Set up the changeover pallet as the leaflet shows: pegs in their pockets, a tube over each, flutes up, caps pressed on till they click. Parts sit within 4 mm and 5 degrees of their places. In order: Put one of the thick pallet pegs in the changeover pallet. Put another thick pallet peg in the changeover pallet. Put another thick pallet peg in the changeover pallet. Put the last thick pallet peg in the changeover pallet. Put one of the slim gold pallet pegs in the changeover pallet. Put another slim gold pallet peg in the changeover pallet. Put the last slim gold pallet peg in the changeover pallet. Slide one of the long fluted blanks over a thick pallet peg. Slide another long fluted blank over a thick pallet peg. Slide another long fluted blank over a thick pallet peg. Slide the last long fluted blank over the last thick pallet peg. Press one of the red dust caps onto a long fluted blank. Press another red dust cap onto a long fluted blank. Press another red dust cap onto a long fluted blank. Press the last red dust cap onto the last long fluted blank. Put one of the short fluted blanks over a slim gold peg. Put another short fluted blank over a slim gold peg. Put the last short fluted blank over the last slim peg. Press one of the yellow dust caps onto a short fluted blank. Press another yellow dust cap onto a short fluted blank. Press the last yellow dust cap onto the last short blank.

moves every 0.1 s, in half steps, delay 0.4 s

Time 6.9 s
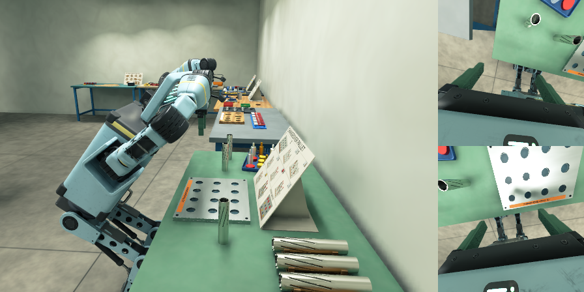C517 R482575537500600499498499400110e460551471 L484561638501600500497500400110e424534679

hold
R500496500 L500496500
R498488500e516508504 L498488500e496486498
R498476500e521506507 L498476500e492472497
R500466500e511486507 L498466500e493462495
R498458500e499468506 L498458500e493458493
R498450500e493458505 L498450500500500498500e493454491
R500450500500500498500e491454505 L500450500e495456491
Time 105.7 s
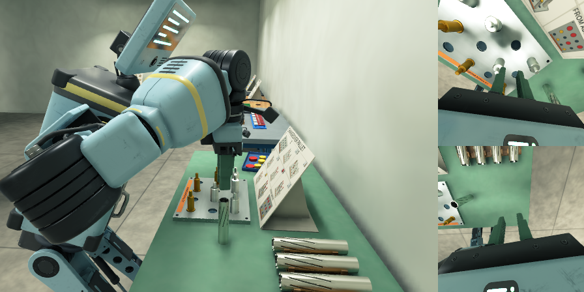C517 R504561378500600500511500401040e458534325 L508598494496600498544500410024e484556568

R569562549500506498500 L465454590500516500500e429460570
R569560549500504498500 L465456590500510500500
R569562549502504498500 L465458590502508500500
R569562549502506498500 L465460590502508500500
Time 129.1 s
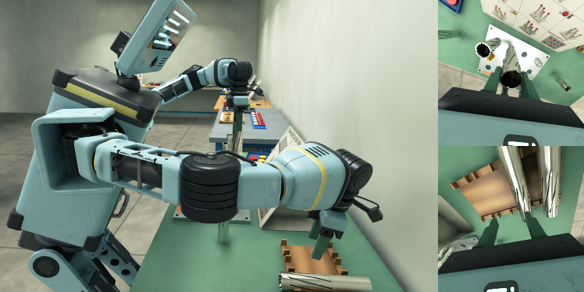C517 R559611390488599510485508401057e495550353 L518564514500600500515500401041e472521575

hold
hold
hold
R501520506500498498500 L498514500
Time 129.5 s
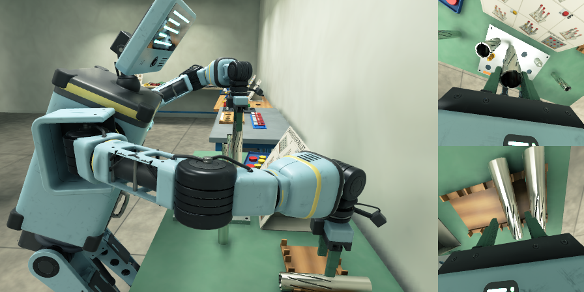C517 R563617385500600500494500400057e494551351 L518564514500600500515500401041e472521575

R503544510500496500500e507512511 L496532500
R503558506 L496538502500500500500
R502556502 L498536500
R498546500 L496540500
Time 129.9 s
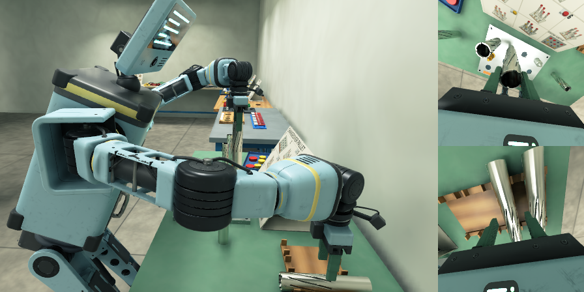C517 R563619385500600500494500400057e494552351 L518565514500600500515500401041e472522576

R500532500500500498460 L498544500
R500516500500500498460 L498546500500502500500e501516506
R498506500500500500460 L500544500e501516506
R498502500500500500490 L500534500500500500500e502514504
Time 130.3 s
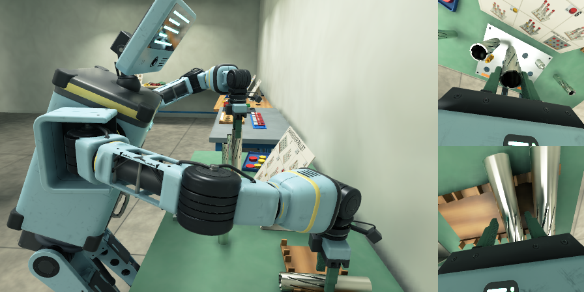C517 R563631386499600500495500400057e495557354 L517575514500600500515500401041e473526577

R500502500500500500490 L498522500e502510502
R500502500500500500490 L498508500e500504502
Le500496498
hold
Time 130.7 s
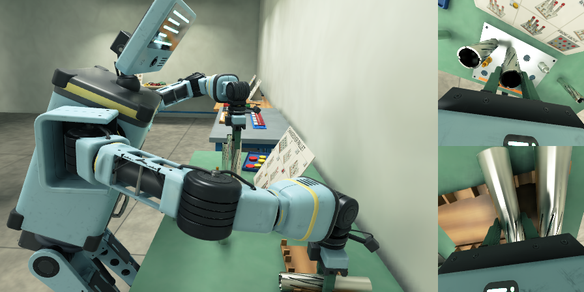C517 R563632386500600500495500400041e495557354 L517584515500600500514500401041e474530578

hold
hold
hold
R498474500 L500502500500500500513
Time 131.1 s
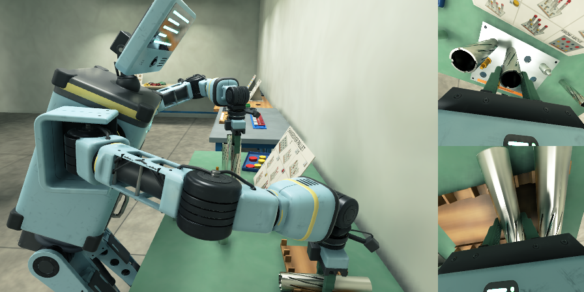C517 R563632386500600500495500400041e495557354 L517587515501600500515500401041e474530578

R496446502502500502500 L500498500
R490424517507504509500 L500474500
R477420538510510519500 L500446500
R465432558513512526500 L498424500
R457446571515512528500 L498408498
